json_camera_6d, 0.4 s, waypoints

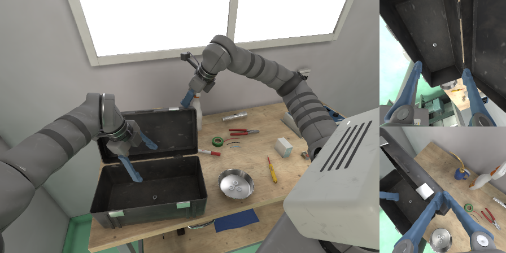R -16 -94 747, -41 48 78, 47 -62 63, 0. L -153 120 652, 27 65 71, 29 -76 58, 112. Camera 726, -2 -79 -62
{"right": {"position": [-0.016, -0.094, 0.747], "rotation": [-0.784, -0.620, -0.033, 0.466, -0.624, 0.627], "gripper": 0.000}, "left": {"position": [-0.153, 0.120, 0.652], "rotation": [-0.919, -0.046, 0.392, 0.286, -0.761, 0.582], "gripper": 0.112}}

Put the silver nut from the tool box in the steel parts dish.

{"right": {"position": [-0.018, -0.119, 0.737], "rotation": [-0.782, -0.622, -0.036, 0.467, -0.624, 0.627], "gripper": 0.000}, "left": {"position": [-0.145, 0.152, 0.665], "rotation": [-0.982, -0.096, 0.163, 0.187, -0.613, 0.768], "gripper": 0.113}}
